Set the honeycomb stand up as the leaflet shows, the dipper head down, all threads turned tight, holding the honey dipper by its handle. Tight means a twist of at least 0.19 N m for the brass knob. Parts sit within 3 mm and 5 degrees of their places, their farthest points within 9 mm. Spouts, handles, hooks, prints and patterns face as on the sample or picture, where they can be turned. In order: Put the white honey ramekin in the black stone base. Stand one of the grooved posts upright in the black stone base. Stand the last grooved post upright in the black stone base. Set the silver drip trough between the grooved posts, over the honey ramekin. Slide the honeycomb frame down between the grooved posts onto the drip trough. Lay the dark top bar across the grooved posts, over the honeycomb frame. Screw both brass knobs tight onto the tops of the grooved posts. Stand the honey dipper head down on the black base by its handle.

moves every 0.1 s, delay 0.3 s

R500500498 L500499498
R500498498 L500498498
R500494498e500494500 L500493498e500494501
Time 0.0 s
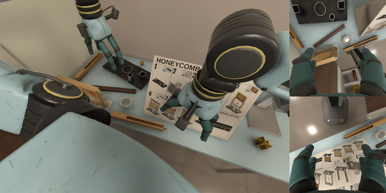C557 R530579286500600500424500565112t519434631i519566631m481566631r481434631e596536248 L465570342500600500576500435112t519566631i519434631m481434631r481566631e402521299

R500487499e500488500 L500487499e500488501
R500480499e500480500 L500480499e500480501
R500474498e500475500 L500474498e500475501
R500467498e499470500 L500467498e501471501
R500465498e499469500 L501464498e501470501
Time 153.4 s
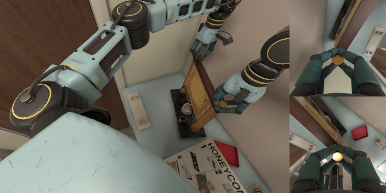C557 R566588300499600500578500438000t519494630i519506630m481506630r481494630e605535234 L563588364500600500413500450000t520504631i519493632m481495630r481506631e491542335

R499498499500498500500t499505497i500489494m500489494r500511494 L498498498500499500500t499493496i500515492m500510494r500488493
R499497499501496500500t499496500i500501499m500501499r500499499 L498497498500497500500t499504499i500502497m500499499r500500498
R499497499501491500500t499491502i500509501m500509501r500491501 L499496498500491500500t499511500i500492499m500490501r500508500
R499497499501473499500t500490502i500510501m500510501r500490501 L498496498501473500500t499511501i500491500m500489501r500509501
R499497498500453499500t500492501i500510501m500510501r500490501 L498497498501453500500t499510501i500491500m500489501r500510501
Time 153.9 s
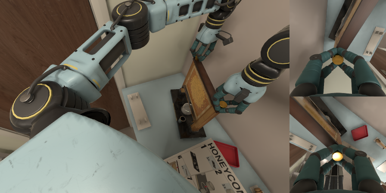C557 R566588300499600500579500438000t519493630i519506630m481506630r481493630e605535234 L563588364500600500414500449000t519505630i519493632m481494630r481507630e491542335

R499499498500437499500t500497500i500505500m500506500r500495500e500506503 L498499499500437500500t500504501m500494501r500505501
R500499499500430500500i500501500m500502500r500499500 L499500499500430499500t500501500i500498500m500499500r500502500
R500500500500427500500t500501500m500499500 L500500499500427499500t500499500r500499500
R500500499500427500500 L499500499500427499500i500501500e502497499
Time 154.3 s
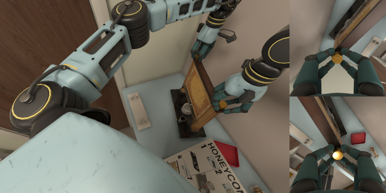C557 R566587300500600500597500475017t519483631i519517631m481517631r481483631e606537235 L563587364500600501442500419017t518517631i519484631m481483631r481516631e492541336

R499500499500426500500 L499499499500426500500
R499499498500426500500e500506502 L498499498500426500500
R499499498500426500500 L499499498500426500500
R499499499500426500500 L499499498500426499500
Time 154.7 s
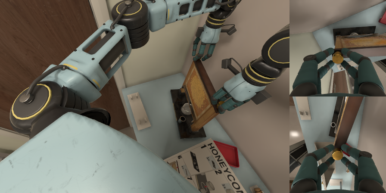C557 R566587300500600500585500552015t519484631i519516631m481516631r481484631e606539235 L563587364500600500518500402016t519516631i519484631m481484631r481516631e491540335

R499500499500426500500e500507502 L499499499500426499500
R499500499500426500500 L499499499500426499500
R500500499500426500500 L499499499500426500500
R500500499500426500500e500504501 L499499498500426500500
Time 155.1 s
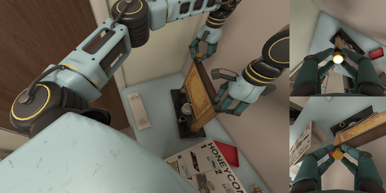C557 R566587300500600500520500598015t519484631i519516631m481516631r481484631e606541235 L563587364500600500584500446016t519516631i519484631m481484631r481516631e491540335

R499499499500426500500 L499500498500426500500
R499499499500426500500 L499500498500426500500
R499499499500426500500 L498500498500426500500
R499500499500426500500e500505501 L498499498500426500500
